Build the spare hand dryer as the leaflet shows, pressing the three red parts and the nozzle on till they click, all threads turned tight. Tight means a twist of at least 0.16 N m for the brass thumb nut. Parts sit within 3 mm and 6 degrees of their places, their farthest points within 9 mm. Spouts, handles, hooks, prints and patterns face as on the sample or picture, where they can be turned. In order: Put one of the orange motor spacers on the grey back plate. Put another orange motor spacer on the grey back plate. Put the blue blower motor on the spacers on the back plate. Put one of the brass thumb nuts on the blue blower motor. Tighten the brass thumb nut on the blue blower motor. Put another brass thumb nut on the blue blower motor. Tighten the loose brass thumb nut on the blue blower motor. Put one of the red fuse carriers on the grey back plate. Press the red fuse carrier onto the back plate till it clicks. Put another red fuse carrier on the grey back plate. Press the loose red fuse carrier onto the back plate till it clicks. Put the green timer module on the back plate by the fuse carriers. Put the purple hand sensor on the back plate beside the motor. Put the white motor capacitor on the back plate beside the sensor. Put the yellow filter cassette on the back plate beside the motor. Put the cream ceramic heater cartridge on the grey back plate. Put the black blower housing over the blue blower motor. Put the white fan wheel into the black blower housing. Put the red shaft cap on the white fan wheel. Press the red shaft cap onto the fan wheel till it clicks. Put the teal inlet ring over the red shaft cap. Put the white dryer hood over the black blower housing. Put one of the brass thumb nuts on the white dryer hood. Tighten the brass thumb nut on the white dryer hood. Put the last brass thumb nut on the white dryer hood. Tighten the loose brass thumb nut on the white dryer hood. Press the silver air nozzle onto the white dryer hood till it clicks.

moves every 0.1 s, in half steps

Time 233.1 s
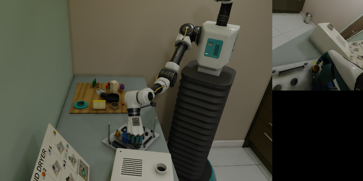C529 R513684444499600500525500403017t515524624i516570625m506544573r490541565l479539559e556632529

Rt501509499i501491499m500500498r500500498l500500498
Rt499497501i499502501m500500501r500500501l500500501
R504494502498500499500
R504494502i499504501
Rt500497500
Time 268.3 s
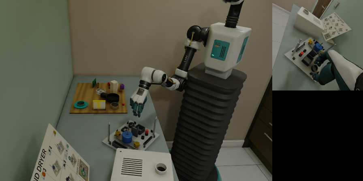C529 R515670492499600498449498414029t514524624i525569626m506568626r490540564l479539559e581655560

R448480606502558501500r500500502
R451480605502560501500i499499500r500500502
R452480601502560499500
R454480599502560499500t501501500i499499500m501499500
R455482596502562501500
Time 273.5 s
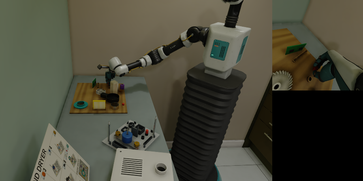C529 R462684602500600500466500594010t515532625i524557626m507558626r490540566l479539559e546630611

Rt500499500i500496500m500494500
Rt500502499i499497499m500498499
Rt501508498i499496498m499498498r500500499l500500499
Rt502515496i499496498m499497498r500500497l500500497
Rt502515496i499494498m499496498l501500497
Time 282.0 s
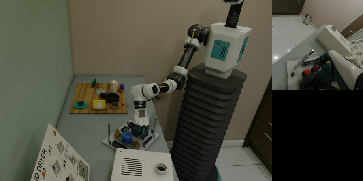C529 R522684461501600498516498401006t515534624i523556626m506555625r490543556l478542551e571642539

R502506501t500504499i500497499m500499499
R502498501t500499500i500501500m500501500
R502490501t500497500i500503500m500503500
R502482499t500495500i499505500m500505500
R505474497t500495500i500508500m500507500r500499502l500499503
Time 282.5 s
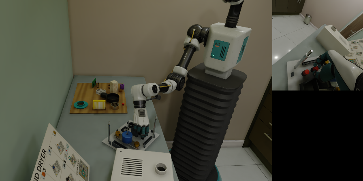C529 R521683461501600498516498401012t515531624i524558626m506558625r490543556l478542551e572642539

R505470497t500498500i500506500r500498506
R505472497t500501500r500499505l501497504
Rr500499503l501499504
R504492499i500499500r500498504l500500503
Rl500500504
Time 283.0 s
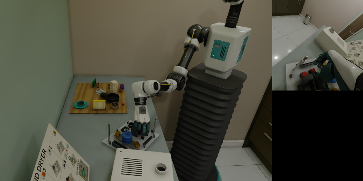C529 R522679460501600498516498401019t514530624i524564626m506564625r490540562l479540557e572642538

Rr500499503l500500502
hold
Rt501505500i500494500m501496500r500501502l501500501
R502496499
Rt500505500i500493499m500495500
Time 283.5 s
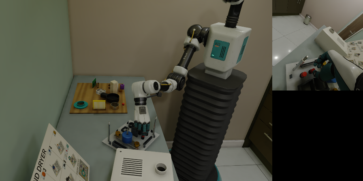C529 R522679460501600498516498401010t515534624i524558626m507560625r490540566l479539560e572642538

R502498499499500502500t500504500i500493499m500495500
Rt500504500i500494500m500495500
R504500501t500504500m500495500
R502500501t500504500i500497500m500495500
Rt500504500m500495500
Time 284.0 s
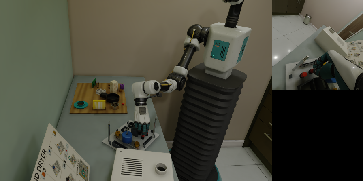C529 R522679460501600498516498401000t515539624i524551626m506553625r490540566l479539560e572642538

R502500501m500499500
Rt500505499i499497499m500498499r500500499l500500499
Rt501510497i498495498m499496498r500500497l500500497
Rt501514494i498493497m499493496
Rt501505498i499497499m500497499r500500497l501500497
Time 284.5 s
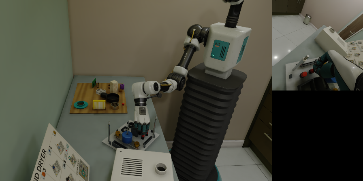C529 R522680460501600498516498401000t515543624i524550625m506550624r490540563l479539557e572642538

Rt501502499i500498499m500499499r500500497l500500498
R502502499m500499500r500500497l500500498
R502508499t500503499i499498499r500501498l500501498
R504512499
R504516501t501508497i498496498m500497498
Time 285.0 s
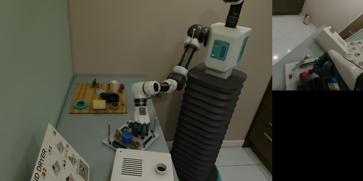C529 R522680460500600498516498401000t515542624i524550625m506551625r491541560l479540554e572642538

R504522501t501513495i498493497m499494497r499501499l500500499
R502528501r499501498l500501498
R504532499r500501497
R504534499l500501498
R504536499t500510496i498494498r500501498
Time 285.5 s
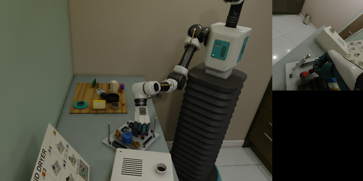C529 R522680460500600497516497401000t516544623i524550625m505549624r490542557l478542552e572641538

R503538497
Rr499501499l500500499
Ri499494498
hold
Rt499510496
Ri498495498
R499488496t499507496i499497498m500499498l500500501
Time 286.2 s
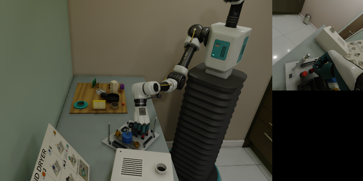C529 R521681460500600498516498401000t516543623i525550625m505548624r490543556l478542551e571641537

R502462499t498497499i500505500m501507500r500500503
R493436511498504499500t499485501i501515501m501515501r500498508l501498504
R485432539498510499500t499481502i501515501m501516502r500499506l501498507
R467442568500518500500t499485502i500513501r500499503l501498506
R453464589500526500500t500493501i499506500r500500502
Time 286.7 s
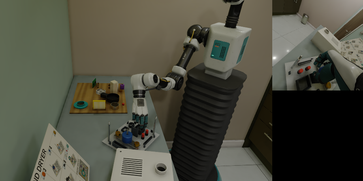C529 R518669466501600498510498401023t514527624i525565626m506565625r490541563l478539557e569643541

R442484598500530500500t500499500r500500502l500500502
R440492600502534501500
R440494598502536501500i500499500r500500502
R440494600502540501500
R441494600500540500500t501501501i499499500r500499501
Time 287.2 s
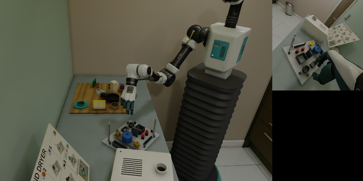C529 R502667491500600498480499402025t514526624i524567626m506566625r490541566l478539559e560647564

R441492600500544500500
R441492600502546501500
R440492600502548501500
R440492600502548501500
R440492598500548500500
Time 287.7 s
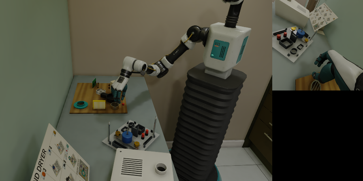C529 R487666516500600499444499417024t515527625i523567626m506566625r490540566l478539559e553643591

R440494600502548501500
R440494600502550501500
R440492600502550501500
R440492600500550500500
R442492598501548498500
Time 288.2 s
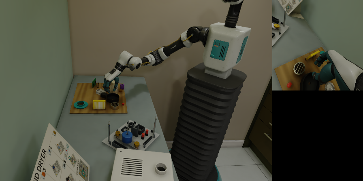C529 R471665541500600500415500447024t515527625i523567626m506566625r490540566l478539559e546630613

R442494598501548498500
R440492598502546501500
R440492600502546501500
R440492598502544501500
R440494600500542500500
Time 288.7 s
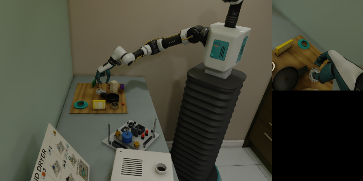C529 R456663566501600500401501485024t515527625i523567626m506566625r490540566l478539559e541615624

R440494598500538500500
R442492598502534501500
R446494593502530501500
R450498584502526501500
R458510569502520501500
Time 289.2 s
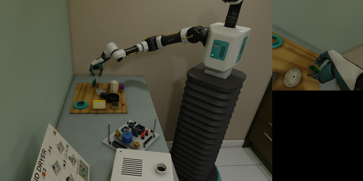C529 R441663590501600500401501513024t515527625i523567626m506566625r490540566l478539559e538611623

R471526552502514501500
R483536531500508500500
R494536513
R501526504
R504512499501500502500
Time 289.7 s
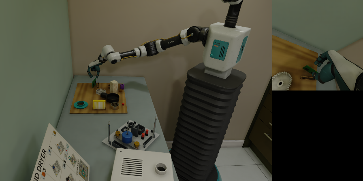C529 R436671598502600500402502520024t515527625i523567626m506566625r490540566l478539559e538617616

hold
R504496499
hold
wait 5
R502506501t500504500i500496500m500497500
R499516502499502502500t500505499i500496499m500498499l501500500
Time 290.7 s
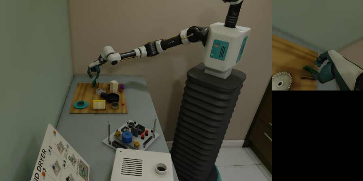C529 R436672598501600500402501520023t515528625i523566626m506566625r490540566l478539559e538618616

R500524500t500503500m500497500
R502522499
R502518499
R504514499
R502506499
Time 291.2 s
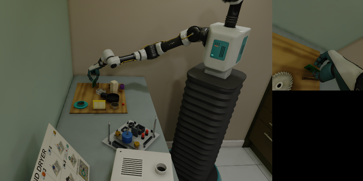C529 R435678598500600500402500521017t515531625i523563625m506563625r490540566l479539559e539622612

hold
hold
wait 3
R504494499
hold
hold
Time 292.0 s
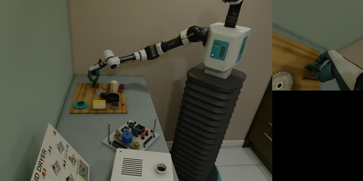C529 R435678598500600500402500521017t515531625i523563625m506563625r490540566l479539559e539622612

R504496499
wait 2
Rt500506500i500497501m500495500
hold
Rt500506500i500495500m500495500
Rt500506500i500493500m500495500
Rt500505500i500494500m500495500
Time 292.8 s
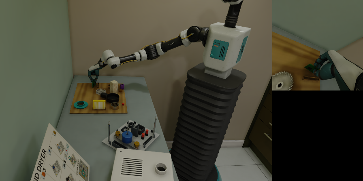C529 R436678598500600500402500521004t515538625i523558626m506557625r490540566l479539559e539622612

Rt500506500i500494500m500495500
Rt500505499i500497499m500498499
R504498499t501513495i499494497m499495497r500500498l500500498
Rt502521491i498491496m499492495r500500497
Rt502522490i497490495m499490494l501500497
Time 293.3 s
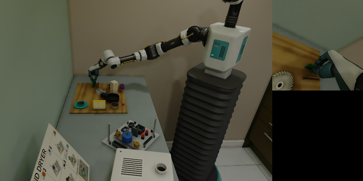C529 R436678598500600500402500521000t515541625i524554626m506554625r490540564l479539558e539622612

Ri497489496m499489495r500500497
Rr500500497l501501498
Rm500490495l500500498
Rr500500497l500500498
hold
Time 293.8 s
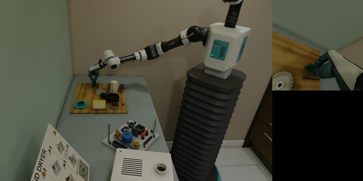C529 R436679598500600500402500521000t515541624i523554626m507554625r490540560l479540555e539622612

Ri498489495r500501497l500501498
hold
R502494499
R505472495r500501498l500501498
R511450489500496500500
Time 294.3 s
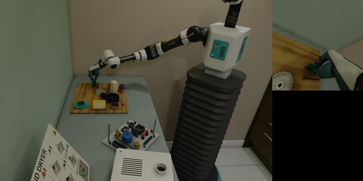C529 R436677597500600500402500521000t515541624i523554625m507554625r490541557l478541552e539622613

R527440464502488501500
R546450438500478500500r500502499
R561466413500466500500
R568478403500458500500
R570488397500454500500
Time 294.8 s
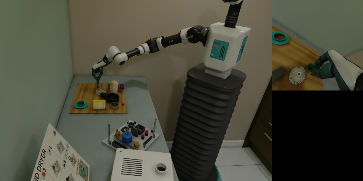C529 R446667582499600501400499500000t515541624i523554625m507554625r490543556l478542551e541613625

R570490397498450499500
R568490396498446499500
R568490396500442500500
R567490398498440499500
R567490400498440501500
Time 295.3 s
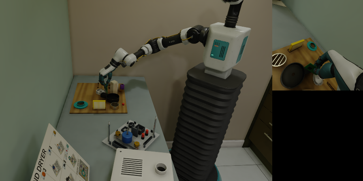C529 R463666557499600500411499455000t515541624i523554625m507554625r490543556l478542551e543615625

R564490403498440501500
R563492405500440500500
R560490409500440500500
R560490411498440499500
R559492413498440499500
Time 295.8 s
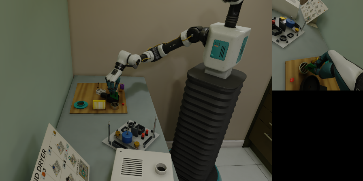C529 R478664534499600499444498417000t515541624i523554625m507554625r490543556l478542551e545628614

R560492411498440499500
R560492411499440502500
R560490411499438502500
R560490411498438499500
R560490409498440499500t503522491i498490496m498490494
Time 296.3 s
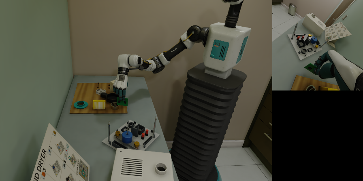C529 R493663511499600497494497400000t515541624i523554625m507554625r490543556l478542551e547639590

R563490407498442499500
R565490406500440500500
R566490404500440500500
R567490400500440500500
R569488399498444499500
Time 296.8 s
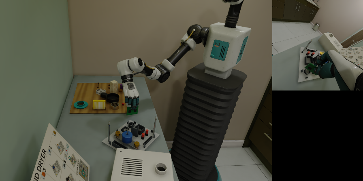C529 R508662487502600497543497410000t515541624i524554625m505554625r490543556l478542551e551639557

R569488399498448499500
R569490401498452499500
R569492401500454500500
R561508413500462500500
R551526429500470500500
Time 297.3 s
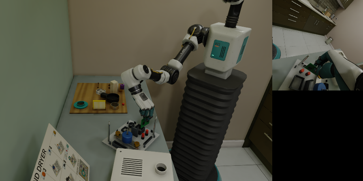C529 R524661463504600497576495435000t515541624i524554625m505554625r490543556l478542551e559627530

R533548455500480500500
R517554476498488501500
R506550493
R504538499
R504520501
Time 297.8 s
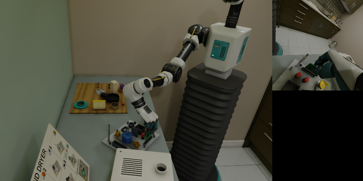C529 R529673456504600497582495443000t515541624i524554625m505554625r490543556l478542551e560622524

R504506501
hold
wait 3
R501498502
hold
hold
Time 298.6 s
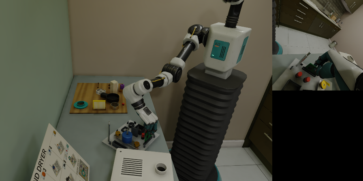C529 R528674456504600497582495443000t515541624i524554625m505554625r490543556l478542551e560622524

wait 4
Ri497489496m500491496
hold
R502496501501500498500
R502496501503500497500
R501498502
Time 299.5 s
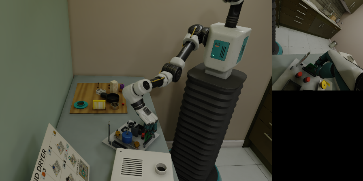C529 R528674456505600498582495443000t515542624i523554626m506554625r490543556l478542551e560621524

R504504501
R504508501
R504508501
R502506501
R502508501
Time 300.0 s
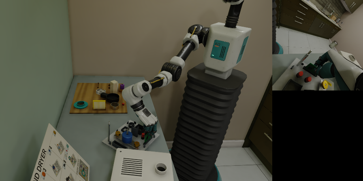C529 R528677457505600498582495443000t515542624i523554626m506554625r490543556l478542551e559620523

R502508501
R504508501
R504506501
Rt502521491i498488495m500490495
hold
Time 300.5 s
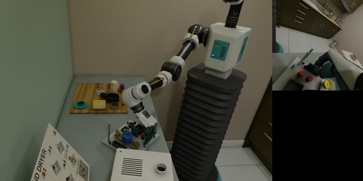C529 R528679456505600498582495443000t515542624i523554626m506554625r490543556l478542551e559619523

hold
R502500501500496500500
R504498501500492500500
R504498501500492500500
hold
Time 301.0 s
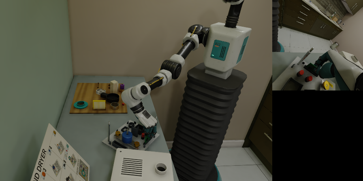C529 R528679456506600498584494446000t515542624i523554626m506554625r490543556l478542551e558615522

hold
hold
R503500503t501511496i499494498m499495498
Rt501500500i500499500m500499500
Rt500498500i500502500m500502500
R503496503t500496500i500504500m500504500
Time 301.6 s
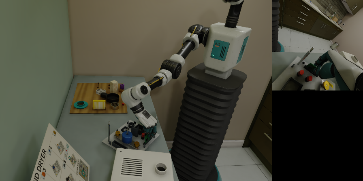C529 R528679456506600498584494446001t515539625i523555626m506555625r490543556l478542551e558615522

R500480506500504500500t500493500i500508500m500508500r500499502l500499501
R496462514500508500500t500493500i500506500m500506500r500496503l501497503
R485462531500520500500t500496500i500502500m500503500r500499505l501498505
R478476550500530500500r500499503
R472490565502538501500m500499500r500501505l500500502
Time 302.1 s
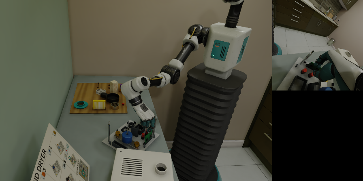C529 R525673463505600498575495434013t515533625i523561626m506561625r490541561l479539556e559627530

R469494568501546502500r500499505l500501503
R469496568501552502500i501500499r500499505
R469496568500556500500r500500502l500500503
R472496563500556500500r500500501
R473496561502556501500
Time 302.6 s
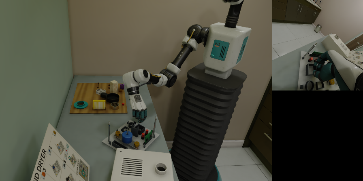C529 R516673480503600497538496408013t515533625i524560625m506560625r490540566l478539559e561643551

R474496557502556501500
R472496557502556501500
R474498557502556501500
R474498557504556501500
R474498557504556501500
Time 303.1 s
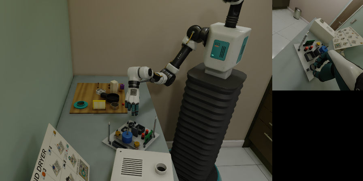C529 R509673495501600498491498400013t515533625i524560625m506560625r490540566l478539559e563650569

R472496557502556501500
R472496559502554501500
R468496564502556501500
R467498566502554501500
R466498570502552501500
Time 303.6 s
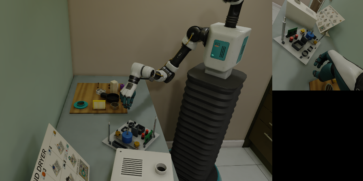C529 R501673510500600499446499416013t515533625i524560625m506560625r490540566l478539559e565652584

R469498566502546501500
R471496560502536499500
R480496544502524499500
R490496522502512501500
R498498506
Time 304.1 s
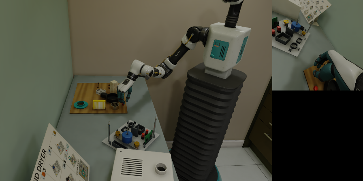C529 R495673522500600500428500431013t515533625i524560625m506560625r490540566l478539559e562649596

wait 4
R502498499
hold
hold
R501498498
hold
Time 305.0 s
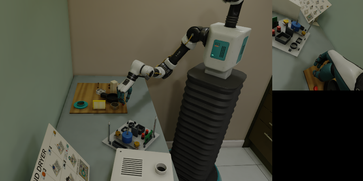C529 R495673521500600500428500430013t515533625i524561625m506560625r490540566l478539559e563649595

hold
B501502497
B505511488
B513524474
B521538459
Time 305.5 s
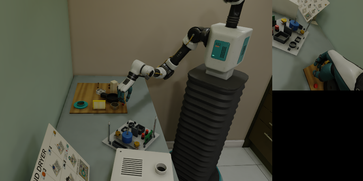C529 R496673524500600499425500434013t515533625i524561625m506560625r490540566l478539559e566649593

B527547448
B529551444
B529551445
B526546450
B519535461
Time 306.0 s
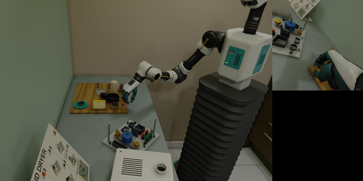C529 R502673521500600500414500449013t515533625i524561625m506560625r490540566l478539559e584649580

B512522474
hold
hold
hold
hold
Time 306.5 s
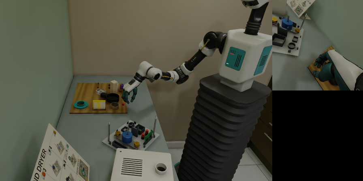C529 R502673524500600500412500452013t515533625i524561625m506560625r490540566l478539559e587649577

hold
hold
hold
hold
hold
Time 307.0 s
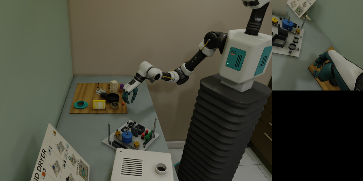C529 R503673522500600500412500452013t515533625i524561625m506560625r490540566l478539559e587649576

hold
hold
R510496522500510500500t500492500i500508500m500509500
R516496550500522500500i500509500
R522496576500538500500t500493500
